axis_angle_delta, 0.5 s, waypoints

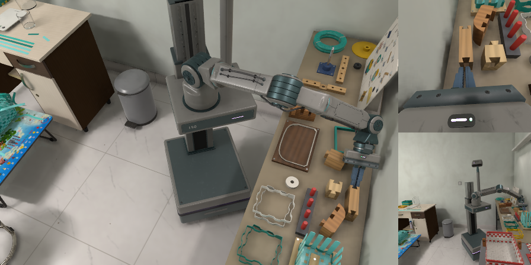R 584 446 43, 62 -35 -70, -49 -87 -1, 4. Base. Camera 1016 -167 1104, -61 9 -79, 22 97 -6

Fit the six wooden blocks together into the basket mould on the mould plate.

position: 0.1 -0.2 2.5; rotation: -0.04 0.01 -1.00 0.5; gripper: 4.0
base: 0.0 0.0 0.0
